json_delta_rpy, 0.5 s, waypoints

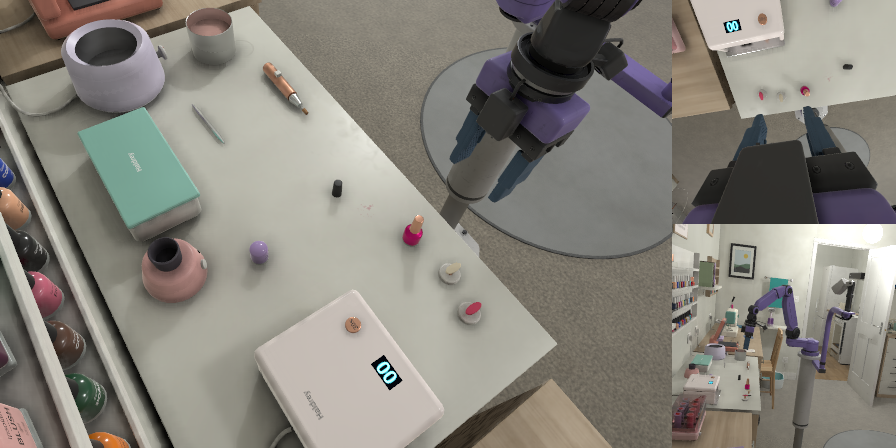R 434 211 295, 11 0 -99, 1 -100 0, 54. Camera 778 362 695, -34 -39 -86, -82 57 7

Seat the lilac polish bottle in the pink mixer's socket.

{"arm": {"position": {"x": 130.1, "y": -111.1, "z": -89.1}, "rotation": {"roll": 0.4, "pitch": -10.4, "yaw": 0.9}}}
